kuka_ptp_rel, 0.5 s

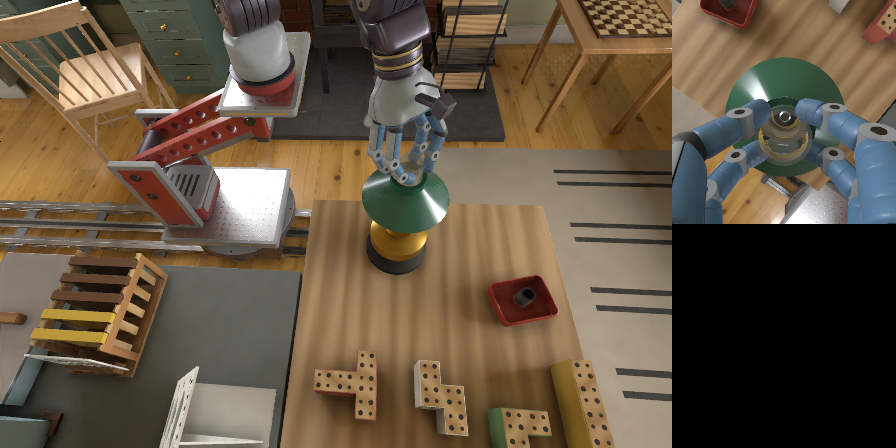R joints 53 18 106 1 38 89, 630 -460 284, 20 -24 -95, -79 -62 -1, 18, tips 19 -17 146, 18 17 145, -18 20 146, -18 -20 146. Torso joints 429. Base. Camera 567 -815 702, -9 51 -86, 100 7 -6

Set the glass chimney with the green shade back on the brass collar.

PTP_REL {A1 -0.01, A2 0.16, A3 0.03, A4 0.00, A5 -0.19, A6 0.01}
GRIP(24.6)
SET_thumb({thumb_x 1.0, thumb_y -19.4, thumb_z 6.4})
SET_index({index_x -2.0, index_y 26.8, index_z 9.5})
SET_middle({middle_x -2.0, middle_y 28.8, middle_z 10.5})
SET_ring({ring_x -2.0, ring_y -31.1, ring_z 12.4})
